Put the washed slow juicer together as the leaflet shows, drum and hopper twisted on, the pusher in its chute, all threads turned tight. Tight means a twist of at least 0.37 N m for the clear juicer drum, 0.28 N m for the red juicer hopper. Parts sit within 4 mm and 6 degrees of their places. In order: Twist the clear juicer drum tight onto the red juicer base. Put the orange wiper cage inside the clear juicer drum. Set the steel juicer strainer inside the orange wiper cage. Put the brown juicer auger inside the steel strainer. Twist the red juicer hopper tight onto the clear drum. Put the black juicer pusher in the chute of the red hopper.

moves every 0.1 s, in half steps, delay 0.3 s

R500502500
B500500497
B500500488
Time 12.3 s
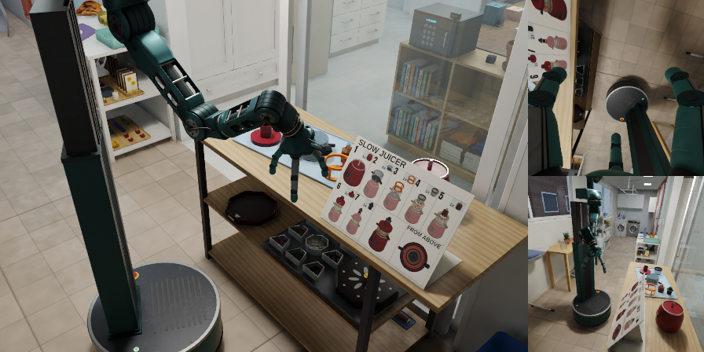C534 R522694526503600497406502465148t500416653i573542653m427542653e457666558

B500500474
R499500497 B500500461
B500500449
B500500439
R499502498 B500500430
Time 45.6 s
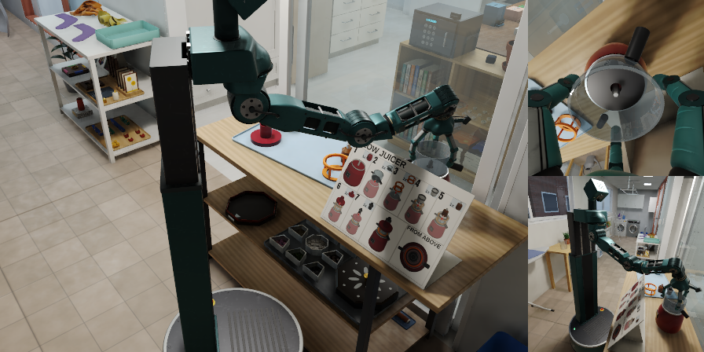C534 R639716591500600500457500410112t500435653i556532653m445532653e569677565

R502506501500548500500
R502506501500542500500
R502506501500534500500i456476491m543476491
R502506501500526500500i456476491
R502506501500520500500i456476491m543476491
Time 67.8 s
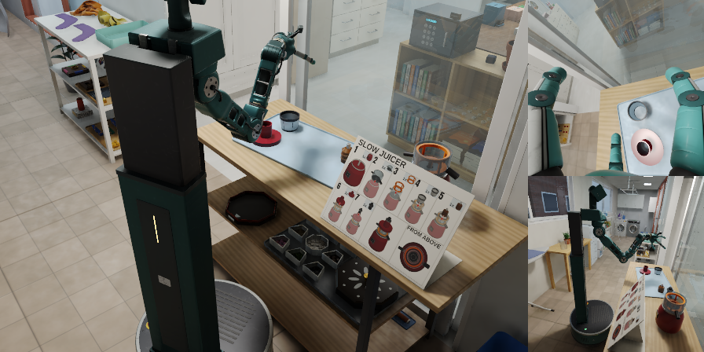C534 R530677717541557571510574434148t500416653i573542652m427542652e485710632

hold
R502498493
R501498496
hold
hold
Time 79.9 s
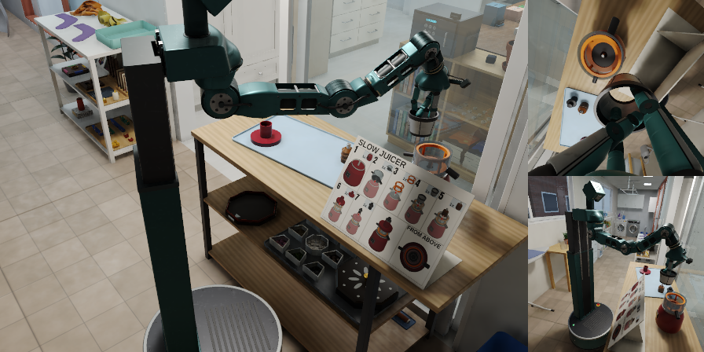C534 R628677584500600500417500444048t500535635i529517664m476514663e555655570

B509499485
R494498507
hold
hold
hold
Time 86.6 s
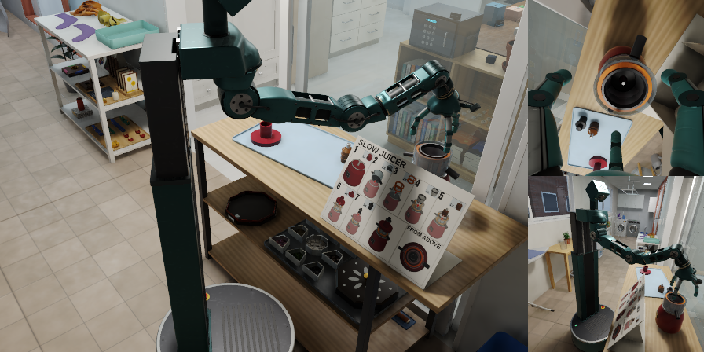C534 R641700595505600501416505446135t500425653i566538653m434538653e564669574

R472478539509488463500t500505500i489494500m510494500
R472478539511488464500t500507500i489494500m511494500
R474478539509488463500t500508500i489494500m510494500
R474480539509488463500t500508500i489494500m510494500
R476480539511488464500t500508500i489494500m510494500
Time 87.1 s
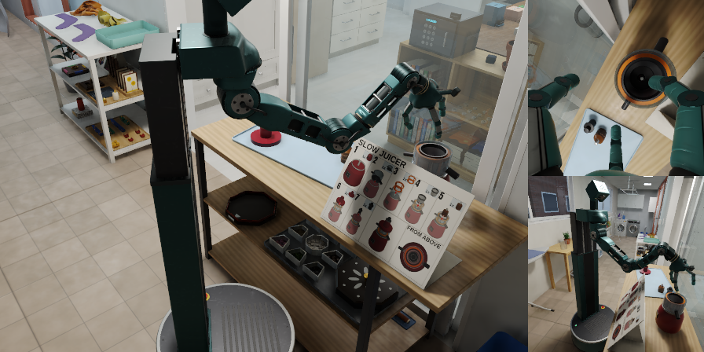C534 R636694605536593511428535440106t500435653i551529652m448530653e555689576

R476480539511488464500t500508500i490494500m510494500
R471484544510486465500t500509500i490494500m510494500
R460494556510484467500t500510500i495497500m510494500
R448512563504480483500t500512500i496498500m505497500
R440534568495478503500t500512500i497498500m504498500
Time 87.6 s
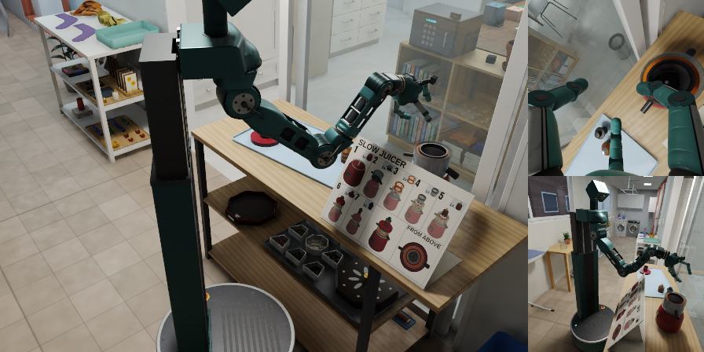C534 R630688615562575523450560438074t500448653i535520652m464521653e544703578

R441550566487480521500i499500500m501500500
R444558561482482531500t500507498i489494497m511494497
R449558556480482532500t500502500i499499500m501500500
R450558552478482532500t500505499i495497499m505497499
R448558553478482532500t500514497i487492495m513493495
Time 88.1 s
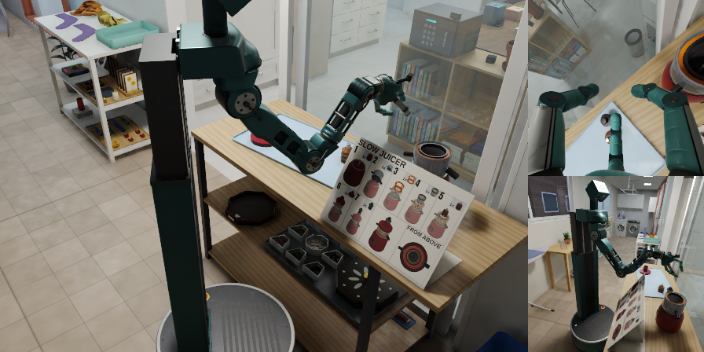C534 R617693630561572532463562431053t500463653i530517652m471517653e535711581

R448558553478482530500t500501501i503502501m497502501
R448558553478482530500
R448558553478484530500t500493502
R447558555476484529500
R447558555476482529500
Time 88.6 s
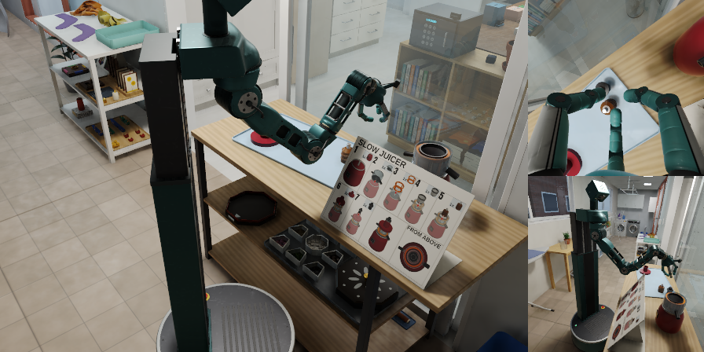C534 R602709645531592523462534414035t500472651i521512650m479512651e535707590

R452564552477482527500
R458576545480486522500
R470574532486490515500
R484562515
R495538505500498502500
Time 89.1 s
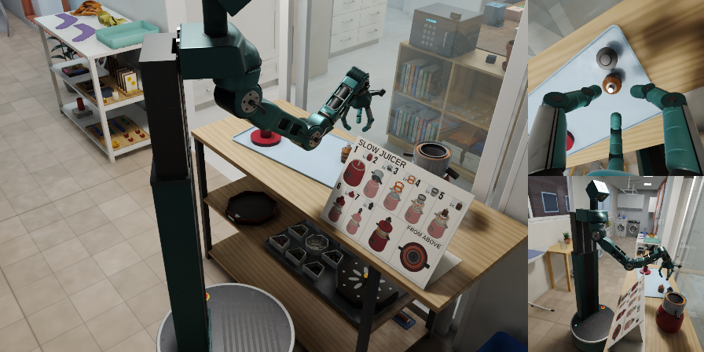C534 R588725658505600505471506405048t500467653i528516652m472516653e535701600

hold
R500506500500500500500
hold
hold
R499512496t500505500i496498500m505497500
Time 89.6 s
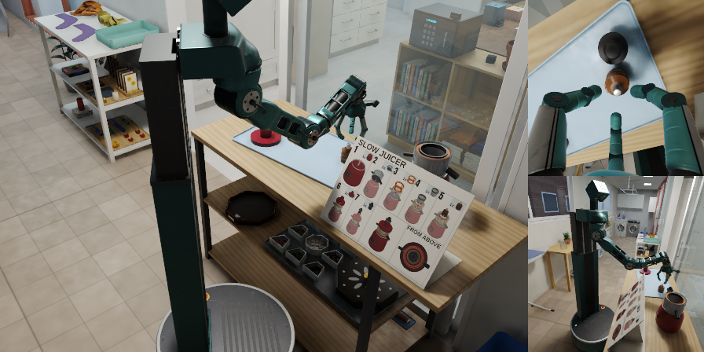C534 R585736661500600500474500404048t500467653i528516652m472516653e533701603

R496526493
R496538493t500505500i496497500m505497500
R497542495t500505500i496497500m505497500
R499540498t500505500i496498500m505497500
R500530500t500505500i496497500m505497500
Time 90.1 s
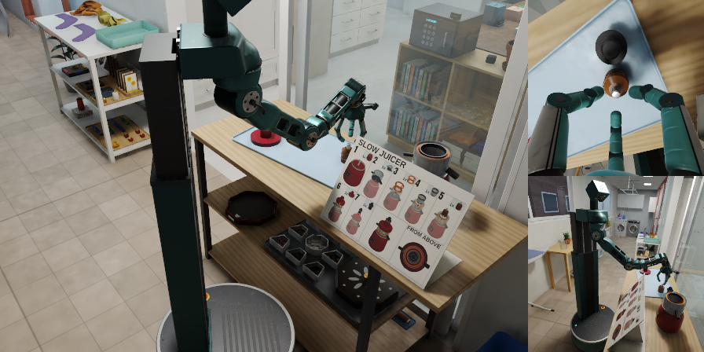C534 R584739660500600500474500404040t500472653i525515652m476514653e532702602

R500516500t500505500i496497500m505497500
R500506500t500505500i496497500m505497500
Rt500505500i496497500m505497500
Rt500505500i495497500m505497500
Rt500505500i495497500m505497500
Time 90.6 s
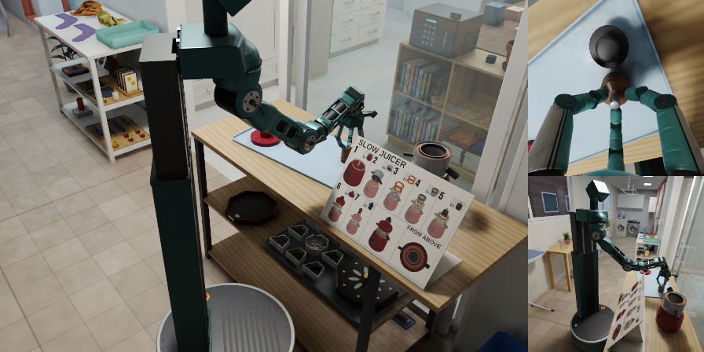C534 R584746660500600500474500404025t500479653i520511653m483510653e531704601

Rt500505500i495497500m501499500
Rt500500499i495497500
Rt500499499i495497500
Rt500508497i493496496m510494495
Rt500509497i493496495
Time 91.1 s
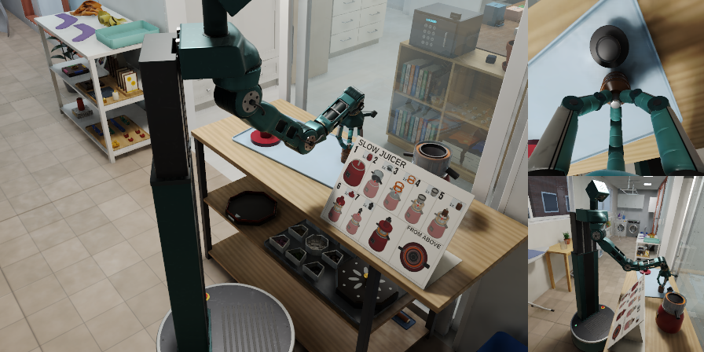C534 R584746660500600500474500404014t500485653i513508653m487508654e531704601

hold
Rt500508497i493496496m510494495
Rt500509496i491495495m511494494
Rt500510496i490494495m512493494
Rt500511495i489494494m513493493
Ri488493493m514492492
Rt500512494i487493492m515492491
Rt500513494i486492492m516491491
Rt500514493i486492491m517491490
Rt500515492i485491490m518490489
Rt500516492i484491490m519490488
R500500500t500516491i483490489m520489487
R500490500t500517491i482490489m521489487
R500472500t500518491i481489488m522488486
R500446500t500519490i480489487m523488485
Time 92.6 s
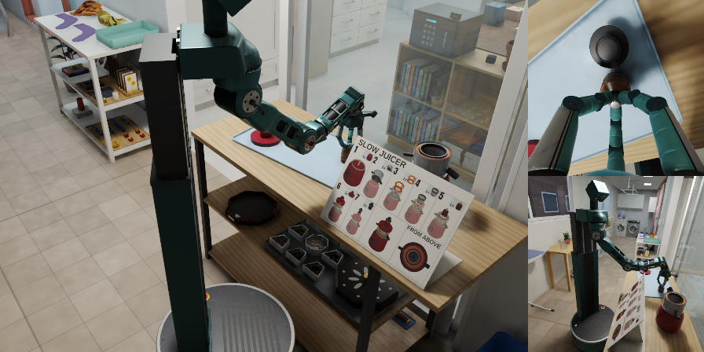C534 R584746660500600500474500404010t500486652i511506652m488507653e531704601

R500426500t500520489i479488486m524487484
R500404500i479488485m525487483
R500392500t500521488i478487484m526486482
R505384497t500522487i477487483m527486481
R508384492t500523487i476487483m528485480
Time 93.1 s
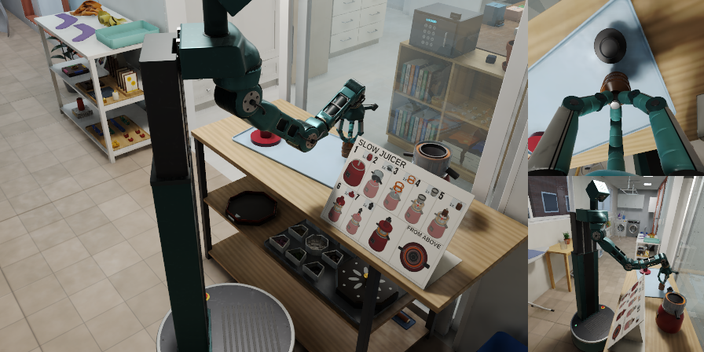C534 R584739660500600500474500404010t500486652i511506652m488507653e532702602

R521390480500502500500t500523486i475486482m529485479
R535398467t500524485i475486481m530484478
R553414451500504502500t500525485i474485480m531484477
R564428439500506502500t500525484i473485479m532484476
R572438431500506500500t500526484i472484479m532483475
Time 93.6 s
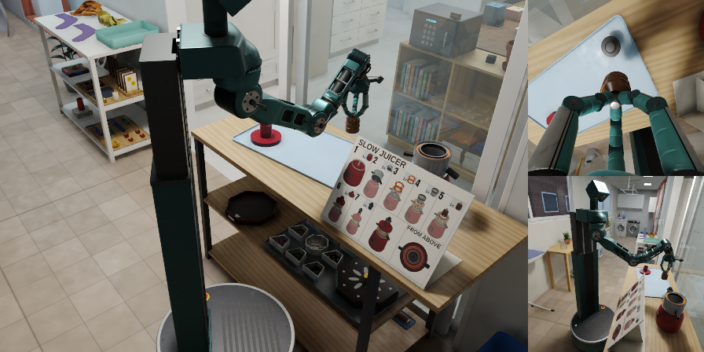C534 R586708658500600500473501404009t500486652i511506652m489507653e540690606

R573442427500506500500t500527483i471484478m533483474
R572452423500506500500t500527482i471484477m534482473
R571462419498506500500t500528482i470484476m534482472
R571474412498506500500m534482473
R569484410500506498500m534483473
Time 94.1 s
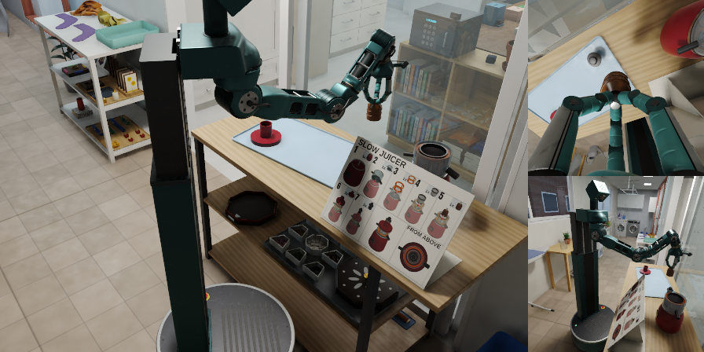C534 R602690643500600501469500405009t500487652i511506652m489507652e553675600

R568496405500508498500i471484477m534483473
R566502405500508498500i471484477m534483473
R562510404500506500500i471484477m534483473
R560516404500506500500i471484477m534483472
R556520406500506500500i471484477m534483472
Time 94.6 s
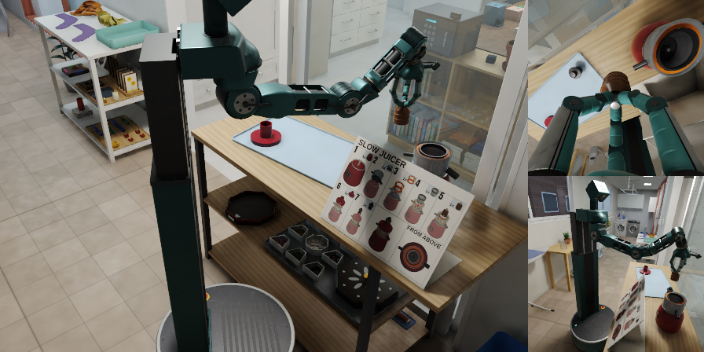C534 R620684621500600500464500407009t500487652i510506652m489507652e562664587

R550522413500506498500i471484477m535483472
R537518433500504498500i471484477m535483472
R525512455i471484477m535483472
R511506478i471484477m535483472
R504502493i471484477m535483472
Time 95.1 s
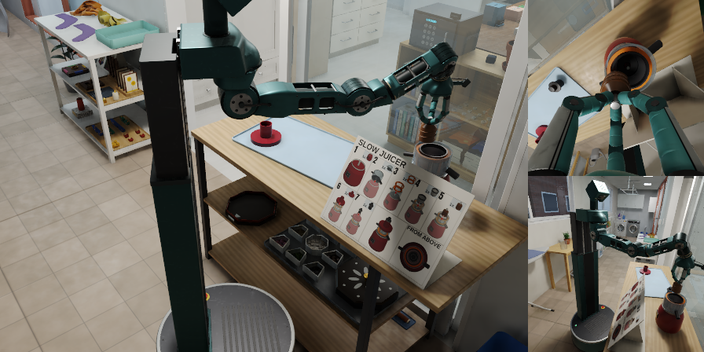C534 R634687599499600500459500409009t500487652i511506652m489507652e567654572

Ri471484477m535483472
Ri471484477m535483472
Rt501528481i471485477m535483472
Ri471485477m535484472
R500508502i471485477m535484472
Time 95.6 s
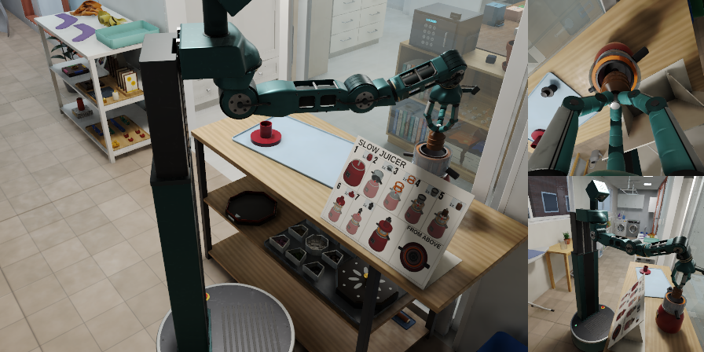C534 R639689591500600500458500409009t500487652i511506652m489507652e568650568

R501524504500498500500i471485477m535484472
R501540504500496500500i471485477m535484472
R500548502500496500500i471485478m535484472
R500550500500496500500i471485478m535484472
R500546500500496500500i471485478m535484472
R498538500500496500500i471485478m535484472
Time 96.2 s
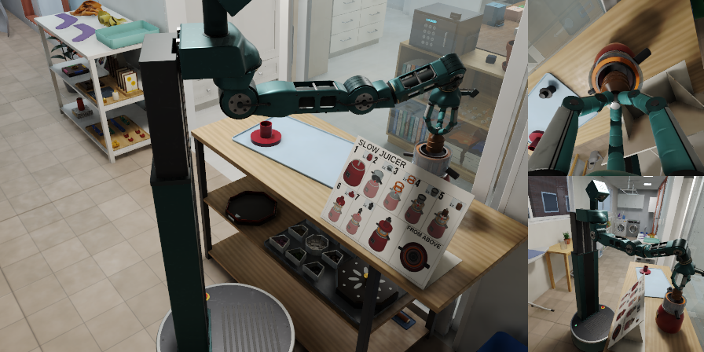C534 R639694591500600500459500409009t500487652i511506652m489507652e568652568

R498528500t501528481i471485478m535484472
R500516500t501528481i471485478m535484472
Rt501528481i471485478m535484472
Rt501528481i471485478m535484472
R500500500t501528481i471485478m535484472
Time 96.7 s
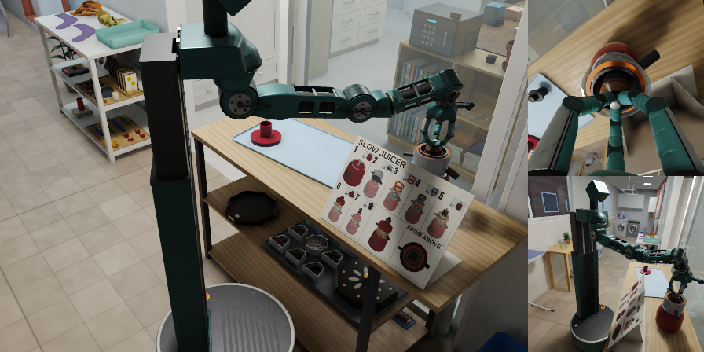C534 R639704591500600500462500408009t500487652i511506652m489507652e567658568

Rt501528481i471485478m535484472
R500506498t501528481i471485478m535484472
R499516498t501528481i471485478m535484472
R499524498t501528481i471485478m536485472
R499524498t501528481i471485478m536485472
R500518498t501528481i471485478m536485472
Rt501528481i470485478m536485472
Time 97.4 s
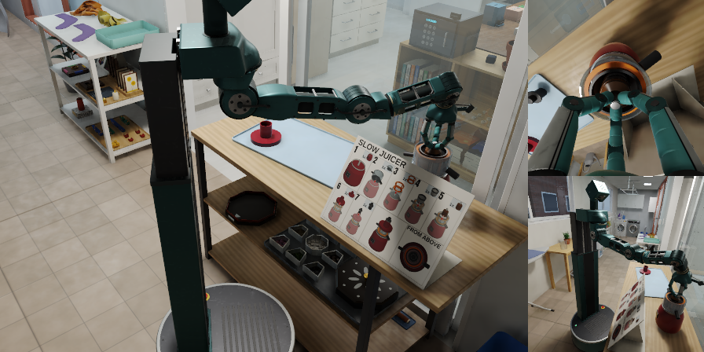C534 R639706591500600500462500408009t500487652i511506652m489507652e567659568

Rt501528481i470485478m536485472
Rt501528481i470485478m536485472
Rt501528481i470485478m536485472
R498506500t501528481i470485478m536485472
R498508500t501528481i470485478m536485472
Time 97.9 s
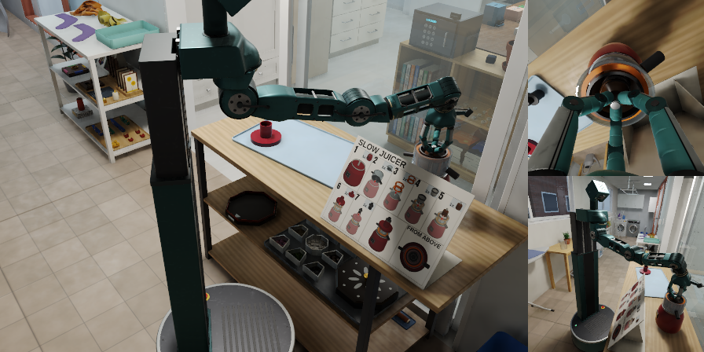C534 R639709591500600500462500408009t500487652i511506652m489507652e567661568

R498510500t501528481i470486478m536485472
Rt501528481i470486478m536485472
Rt501528481i470486478m536485472
Rt501528481i470486478m536485472
Rt501528481i470486478m536485472
Rt500515492i484492491m520492489
R500508498t500501500i499500500m501500500
R499506498t500499500i501500500m499500500
Rt500499500i501501500m499501500
Rt500499499i501501499m498501499
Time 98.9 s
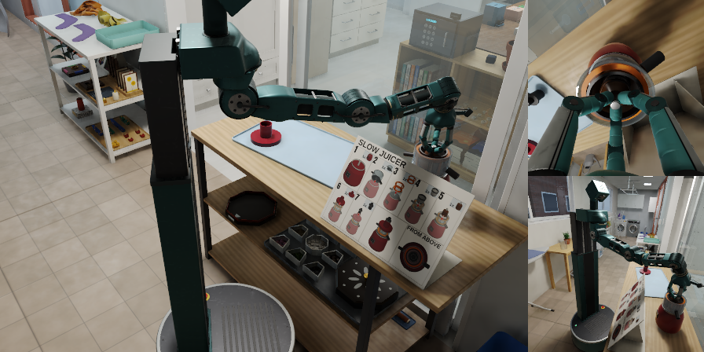C534 R639709591501600500462501408009t500487652i511506652m489507652e567661568

Rt500498499i502501499m498501500
R500506500t500495499i506503500m493504500
Rt500494500i507504501
Rt500494500i505503501m496502500
Rt500499500i502501500
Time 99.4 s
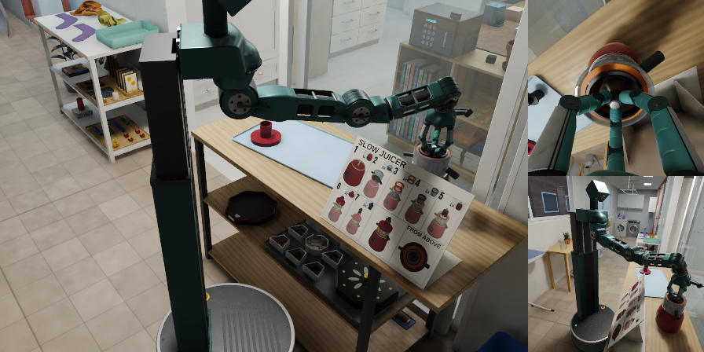C534 R639709591500600500462500408015t500483652i513507652m486508652e567662568

Rt500501500
R500496500t500497500i504502500m496502500
R500478500500502500500t500491500i509505500m491505500
R497458503500504500500t500486500i513507500m487507500
R487456519501502494500t500483500i515509500m485509500
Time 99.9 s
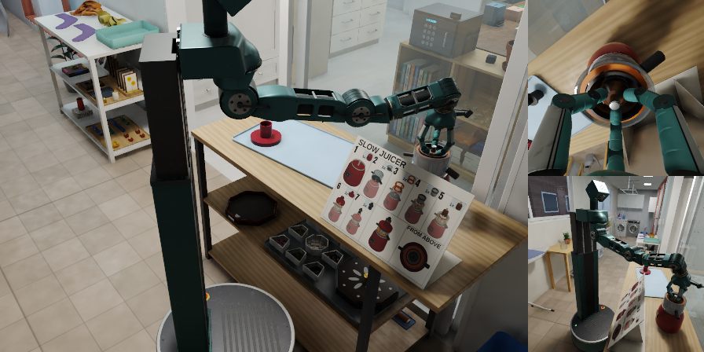C534 R639710591500600500462500408027t500478652i519511652m481511652e567661568

R475464537503498488500t500482500i516509500m484509500
R465476549504494484500t500482500i516509500m484509500
R455488565505488479500i512507500m488507500
R443504583509484473500
R434512595511482470500
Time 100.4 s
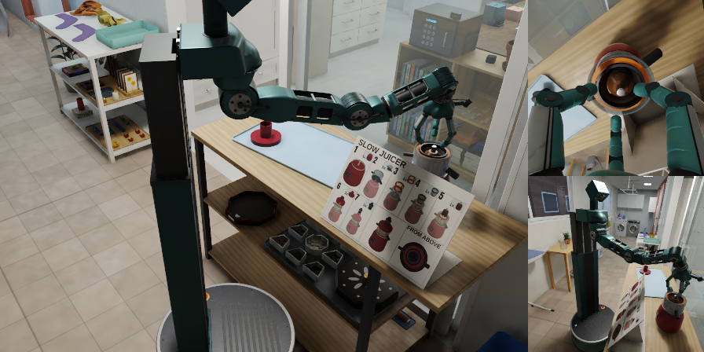C534 R637701594504600501461503408066t500458652i535520652m465520652e566667570

R433512597514482468500
R433512597513482470500
R433514597515482471500
R435514597517482471500
R435514597519480472500
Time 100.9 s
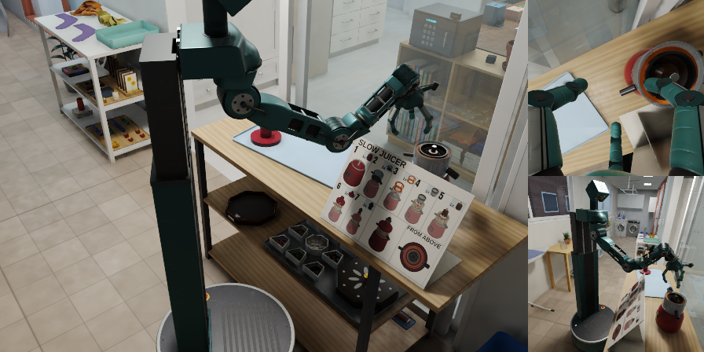C534 R623701615527595511476518405092t500446652i547527652m453527652e554691579

R436512595519480472500
R434512595521480472500
R434514595523480475500
R434514595524480477500
R433516591521480482500
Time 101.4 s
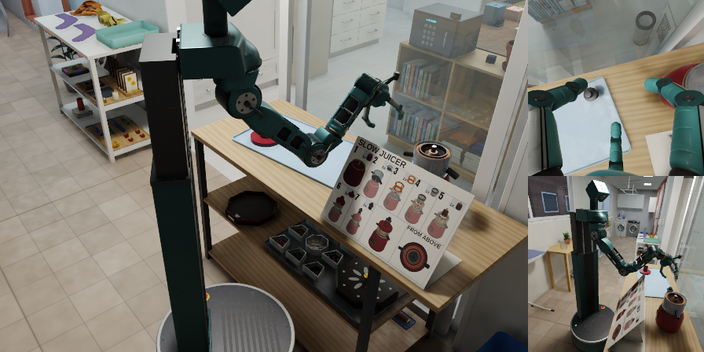C534 R607703641547583531498536407092t500446652i547527652m453527652e537708585

R425518587515480489500
R418520577507480498500
R409522569499480506500
R403524559490480514500
R399526552481480520500
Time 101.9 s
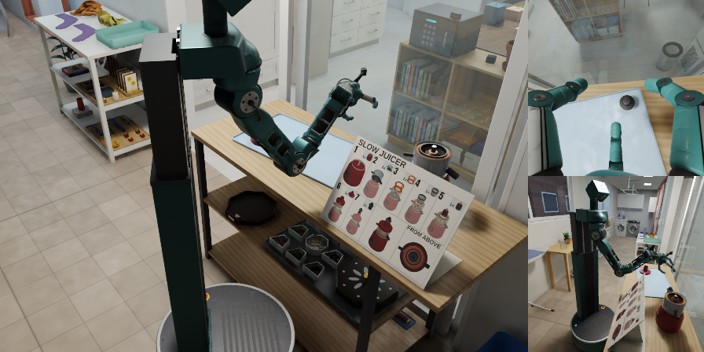C534 R591706663554567552520549415092t500446652i547527652m453527652e521718588

R398528547476480523500
R398528545472482522500
R398528545472482522500
R396528545471482520500
R396528545471482520500
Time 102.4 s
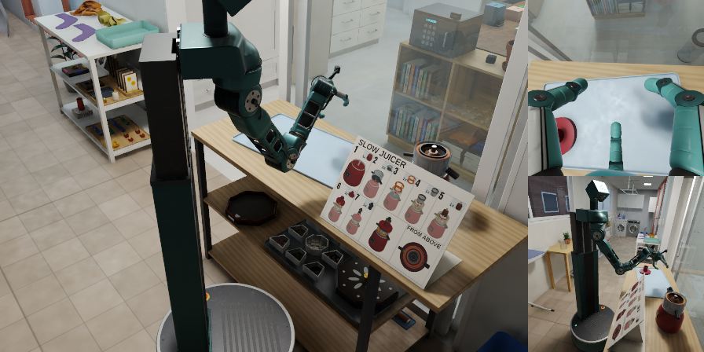C534 R564712680535577553530544416092t500446652i547527652m453527652e515717595

R396528545469482517500
R396528545468482515500
R396528545468482513500
R394528546468482513500
R396530547467482510500
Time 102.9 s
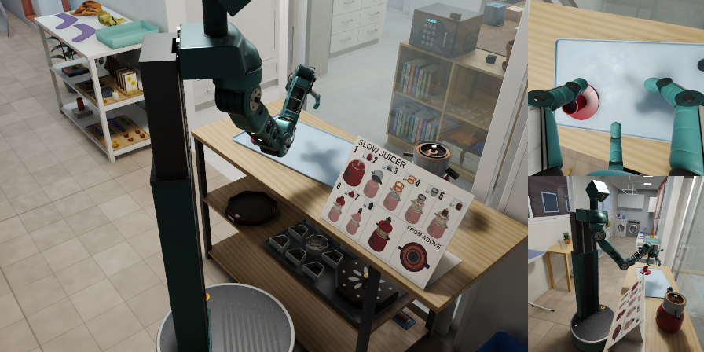C534 R537720691514593534538527411092t500446652i547527652m453527652e510711609

R408540541471484509500
R422554534476488506500
R452556519485492503500
R479548509
R498530501
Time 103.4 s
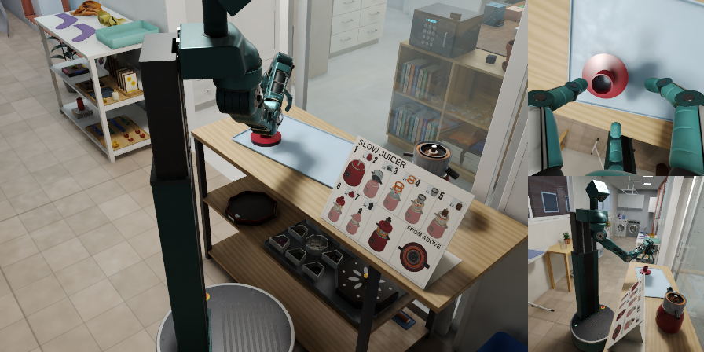C534 R510728701501600507550505413092t500446652i547527652m453527652e502699624

hold
hold
hold
R505518503t500503500i498499500m502499500
R509536506500502502500t500508500i493496500m507496500
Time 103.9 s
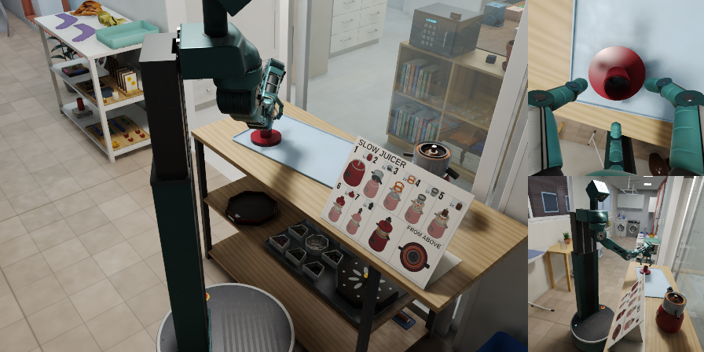C534 R504738704500600500553500415092t500446652i547527652m453527652e498698626

R507554504t500512500i490494500m510494500
R503558503t500512500i490494500m510494500
R500554500t500512500i490494500m510494500
R500540500t500511500i490494500m510494500
R500522498t500511500i490494500m510494500
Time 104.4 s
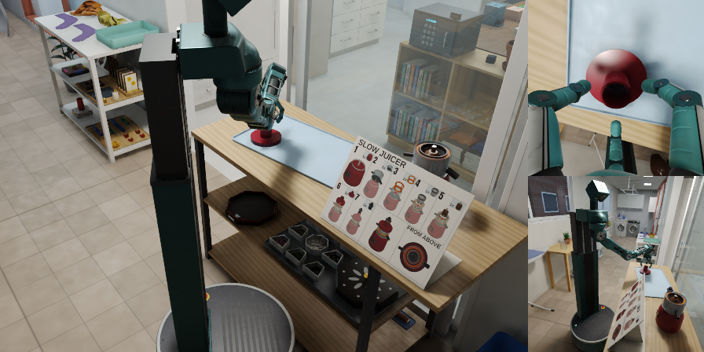C534 R505742704499600500552500415083t500451652i543525652m457525652e499698626

R500508500t500511500i490494500m510494500
Rt500499500i490494500m510494500
Rt500505498i493496497m507496497
Rt500517493i479488490m520488490
R500504500t500529487i468481480m532482480
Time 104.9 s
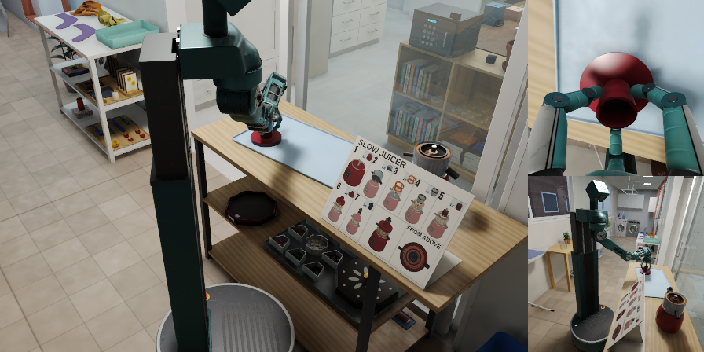C534 R505752705499600500552500415048t500469652i529517653m472516653e499699625

Rt500530485i464479477m535479477
hold
Rt500529486m534480478
hold
hold
R500488500
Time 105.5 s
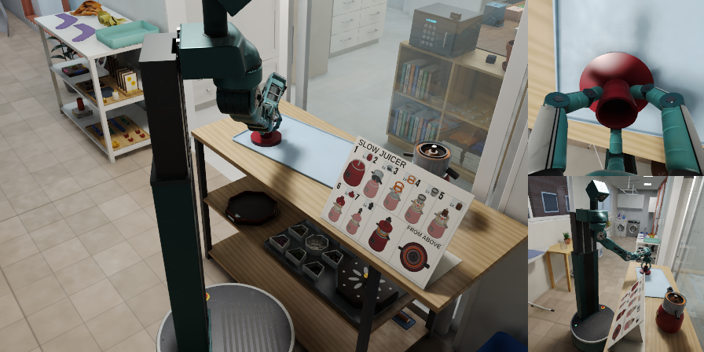C534 R505752705499600500552500415043t500471652i527515652m474515652e499699625

R500472500
R505450497
R514434491500502500500
R541430477500508500500
R565434462500512500500
R584442450498516500500
R589448448498516500500
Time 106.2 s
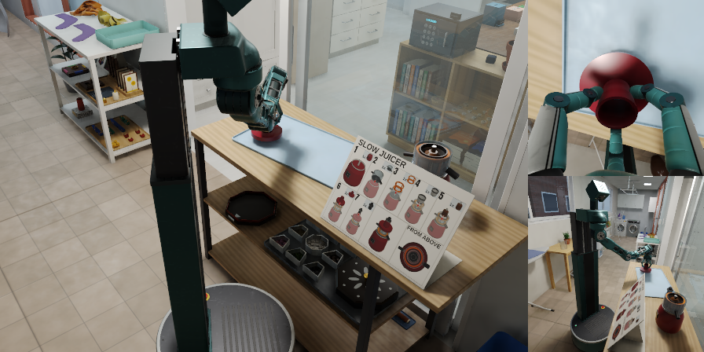C534 R505745704499600500552500415043t500471652i527516652m474515652e500698626

R593452448498516500500
R591452448500516500500
R591450448500516500500
R591452448498516500500i465478477
R591452448498516500500
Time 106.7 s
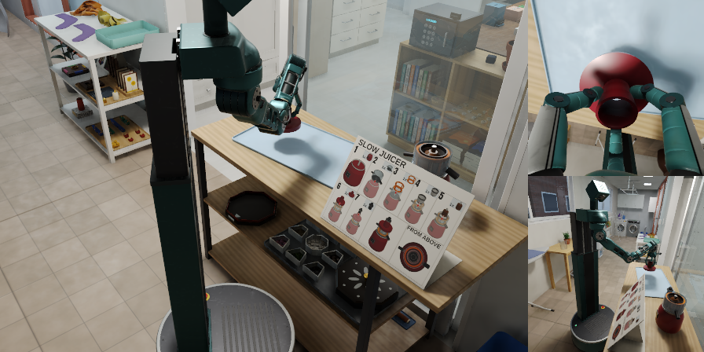C534 R526728693500600500540500408043t500471652i527516652m474515652e510699621

R591452448500516500500i465478477
R589452448500516500500i465478477
R589452448498516500500i465478477
R591452448498516500500i465478477
R591452448500516500500i465478477
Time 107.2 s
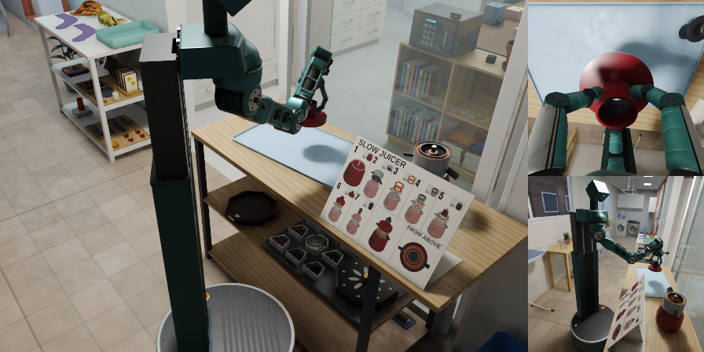C534 R549715679500600501527501404043t500471652i527515652m474515652e523695617

R591452448500516500500i465478477
R589452448500516500500i465478477
R589452448499518498500i465478477
R589454446499518498500i465478477
R590456442500516500500i465478477
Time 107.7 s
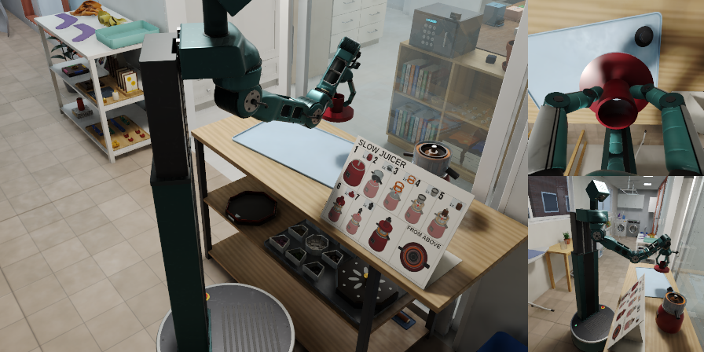C534 R572703666499600500513500401043t500471652i527515652m474515652e538686612

R589460437500516500500i465478477
R586464432500518498500i465478477
R583470428500518498500i465477477
R579478422500518498500i465477477
R576484416500518500500i465477477
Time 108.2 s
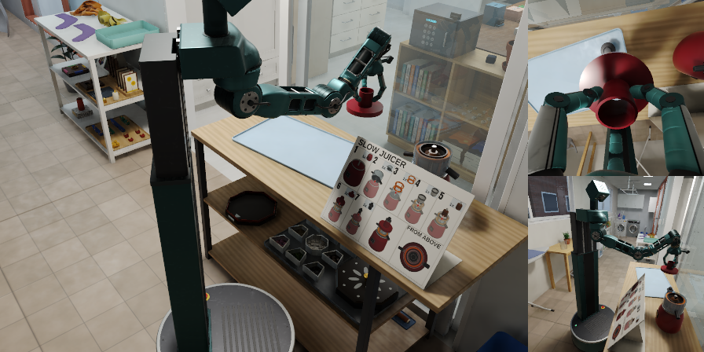C534 R593692654499600500499500400043t500471652i527515652m474515652e551672605

R573490411500518500500i465477477
R570496408500518498500i465477476
R564504405500518498500i465477476
R559510403500518500500i465477477m534480479
R553514400500516500500i465477477
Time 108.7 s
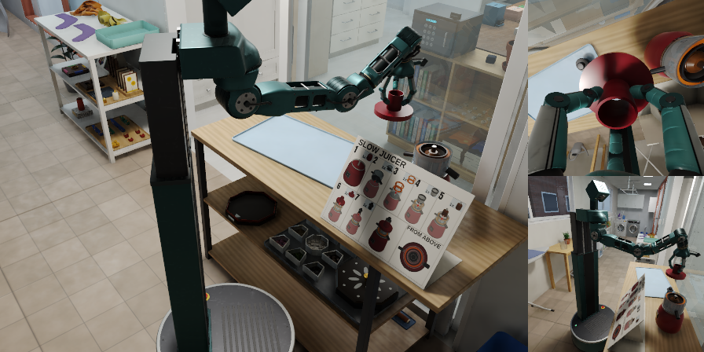C534 R616686632499600500482500402043t500471652i527515652m474515652e561662592

R549520399499516498500i465477477
R548520403499516498500i465477477
R542520411500514500500i465477477
R531514431500510500500i466477477m534480479
R522510454500508498500i466477477m534480479
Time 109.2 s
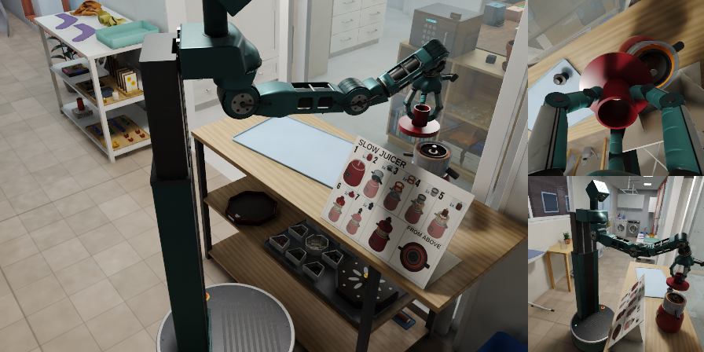C534 R630688610499600500469500405043t500470652i527515652m474515652e566657577

R511506478i466477477m534480479
Ri466477477m534480479
Ri466477477m534480479
Ri466477477m534480479
Ri466477477m534479479
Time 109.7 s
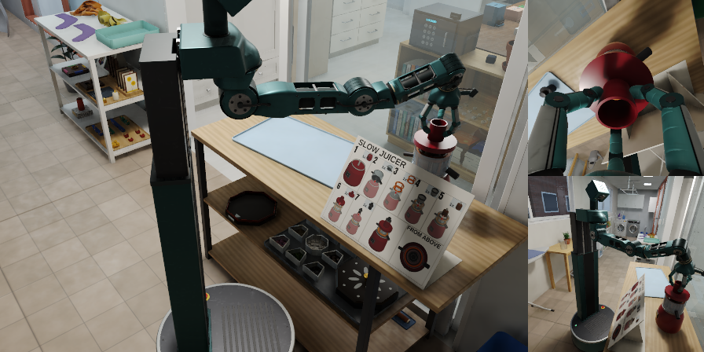C534 R639692591500600501459501409043t500470652i527515652m474515652e568653568

Ri466477477m534479479
R500506500i466476477m533479479
R500518500500496502500i466476477m533479479
R500530500500494502500i466476477m533479479
R500534500500492500500i466476477m533479479
R500532500i466476477m533479479
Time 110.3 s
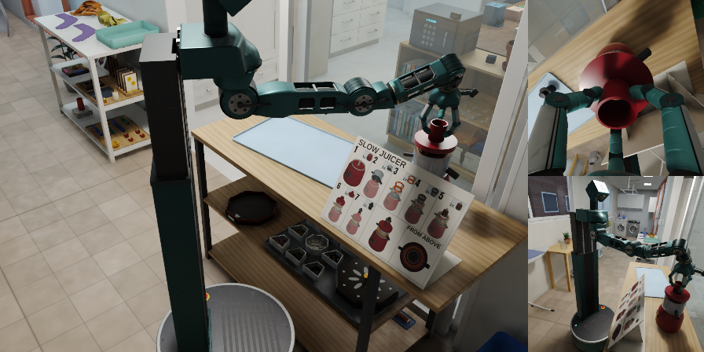C534 R639692591500600500459501409043t500470652i527515652m474515652e568653568

R500524500i466476477m533479479
R500518500500498500500i466476477m533479479
R500514500i466476476m533479478
R498508500i466476477m533479479
Ri466476477m533479479
